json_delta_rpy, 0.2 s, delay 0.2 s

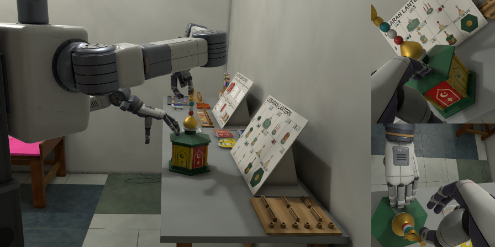R 610 -39 280, 2 -37 -93, -5 93 -37, 34, tips 18 24 125, 24 73 125, 6 73 125, -10 40 66, -21 39 60. L 519 -8 120, 21 -22 -95, -65 70 -30, 96, tips 15 12 123, 21 -106 124, 4 -107 125, -13 -107 122, -28 -104 102. Base. Camera -420 -868 528, 75 60 -27, 63 -77 4

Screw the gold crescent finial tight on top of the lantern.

{"right": {"position": {"x": -10.5, "y": -9.6, "z": -0.6}, "rotation": {"roll": -0.1, "pitch": -0.1, "yaw": 4.5}, "grip": 0.38, "thumb": {"thumb_x": -0.1, "thumb_y": -1.2, "thumb_z": 0.0}}, "left": {"grip": 0.92}}
